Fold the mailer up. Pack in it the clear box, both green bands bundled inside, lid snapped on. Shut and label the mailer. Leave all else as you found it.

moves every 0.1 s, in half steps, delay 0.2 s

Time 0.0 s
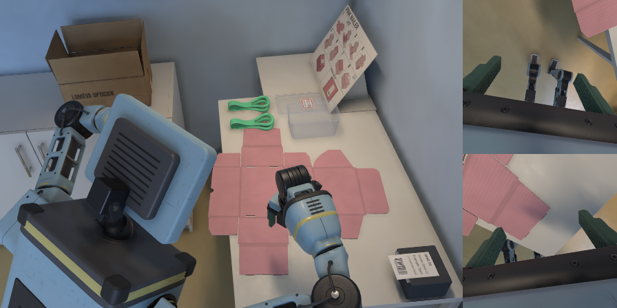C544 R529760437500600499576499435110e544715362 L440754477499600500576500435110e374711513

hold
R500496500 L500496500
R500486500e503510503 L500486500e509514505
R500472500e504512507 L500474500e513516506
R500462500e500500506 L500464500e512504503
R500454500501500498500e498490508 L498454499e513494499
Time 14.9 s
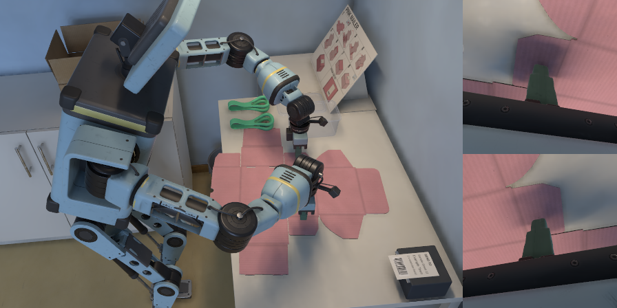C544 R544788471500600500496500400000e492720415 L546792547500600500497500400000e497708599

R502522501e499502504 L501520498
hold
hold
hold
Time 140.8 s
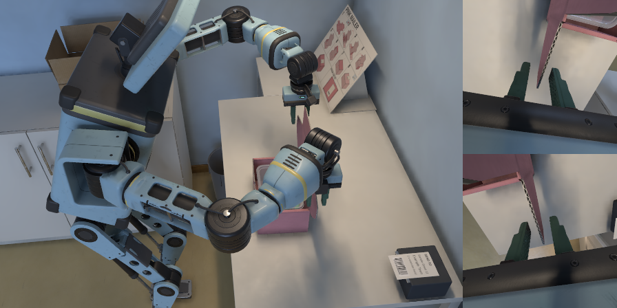C544 R548744451500600500600500503030e490699400 L545744540500600500400500498030e497684600

hold
hold
hold
hold
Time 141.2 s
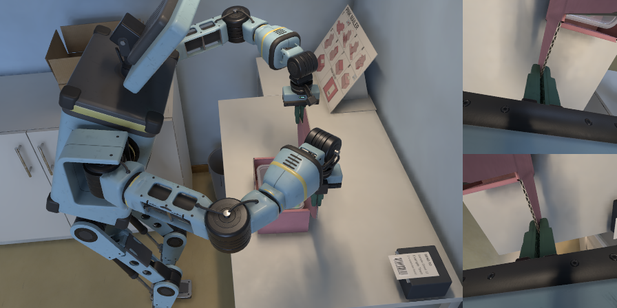C544 R548744451500600500600500503002e490699400 L545744540500600500400500498002e497684600

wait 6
R499498502 L499498502
Re499492498
hold
hold
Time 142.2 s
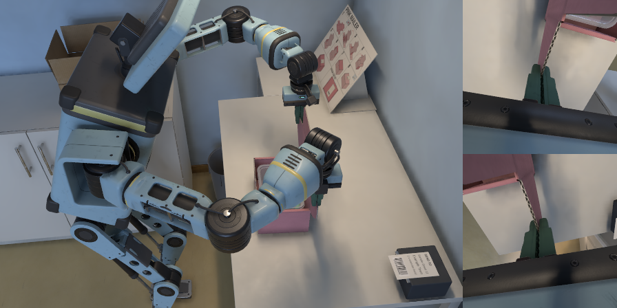C544 R548744451500600500600500503002e490699400 L545744540500600500400500498002e497684600

hold
R487500501500520500500 L490500499500480500500e497490503
R475500501500542500500 L476500497500458500500
R463498506500562500500 L463498491500438500500
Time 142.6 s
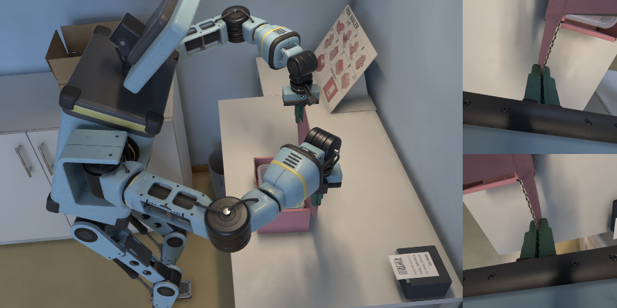C544 R547744451500600500600500497002e490698399 L544744540500600500400500492002e496683601

R455500512501578502500 L457500483499422502500
R454500522501588502500 L455500475499412502500e498486499
R456500531501592502500 L457500467499408504500e503484490
R462498539501594502500e504500507 L462498458499406504500e508488479
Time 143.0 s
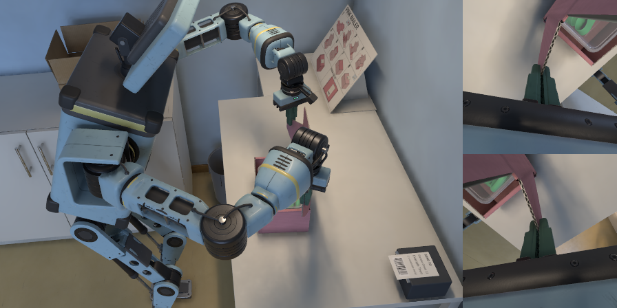C544 R538744454500600500584500446002e487700396 L535744537501600500419501442002e495681603

R466500544501592502500 L470500454499408504500e513492470
R477498545502586501500 L480500453498414501500e514492466
R486502542502576501500 L485502456498422501500e511490470
R490500535501562496500 L490500464497438497500e510494474
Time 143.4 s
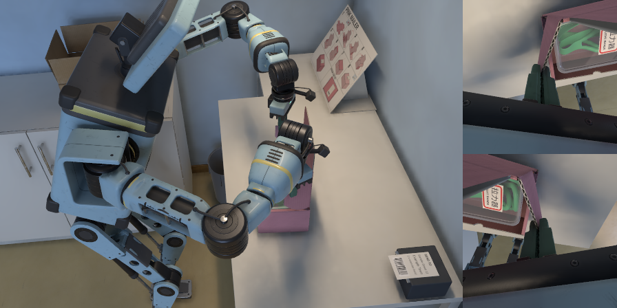C544 R531744461500600500539500408002e488700397 L529744529500600501465501406002e497679599

R490506526503548490500 L491506473498454491500e504492485
R479520515503526474500 L481520486498474477500
R470528504503510459500 L470528496499490460500
R461542499503502447500 L460544501500498448500
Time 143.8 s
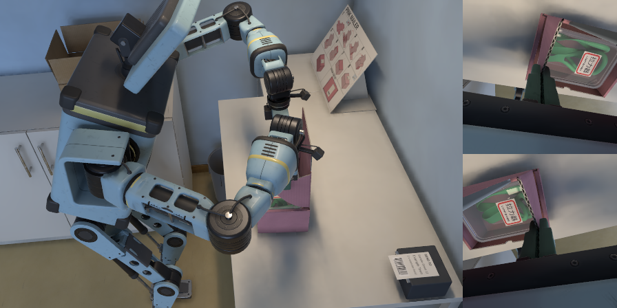C544 R529745468505600499499499400002e490701401 L527745522506600501506501400002e499677593

R459550497503500440500 L460552501503498440500
R466554496505500439500e466544465 L465556500503498440500
R473554499504502443500e479534479 L473556501501498444500
R482548499506502452500e482542491 L484550499501498452500
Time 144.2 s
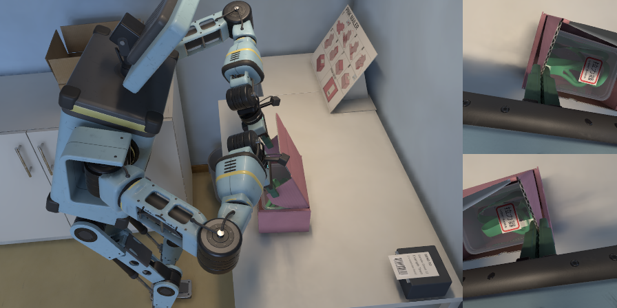C544 R521755468545589500498501400002e484707393 L519754522545589502507498400002e498677594

R487540501505500460500 L492542500499498460500
R494524500503498476500 L496526501498498477500
hold
hold
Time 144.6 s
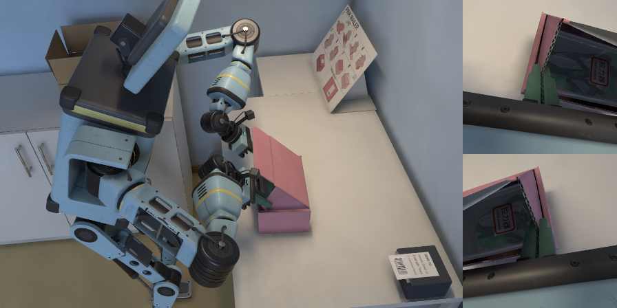C544 R517764468572569501498503400002e481717391 L515764522572569501505496400002e503687583

L504502501500498500500
hold
R498500499502500499522 L502500501500498500522
hold
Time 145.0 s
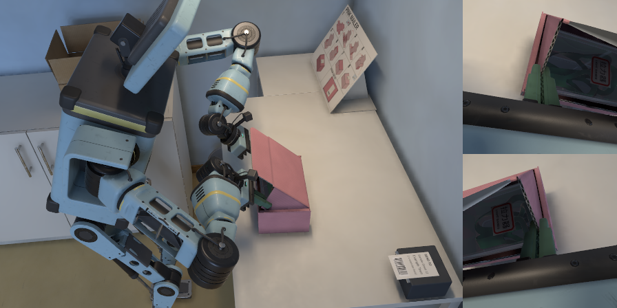C544 R517765468573569501499502400002e480718391 L515764522573568501505496400002e503689582

hold
hold
R500496500501500502500 L500496500499500502500
R487470496496496520500e496492493 L485470502503504520500
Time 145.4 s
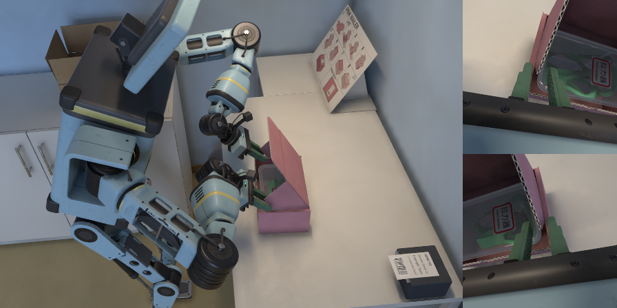C544 R517764468573568501499503400024e480718390 L515764522573568502506496400024e503689582

R469438491493492538500e495486488 L469436508505508541500
R484422477500494537500e487472473 L483422522498508543500
R515424461511502526500e477460458 L509430540489508538500
R525438455535516531500e454462437 L526446562482508534500
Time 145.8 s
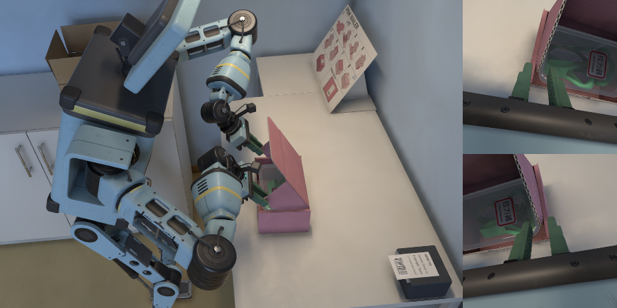C544 R513756467560580502502501400024e479716389 L511755523559581501503499400024e501682587

R513454460560528546540e433476429 L526464576480506532540
R503460461574534554500e420486431 L525490574480506532540
R501458461577536557500 L530516563480506532540
R504452464577536557500 L534548533481506530540
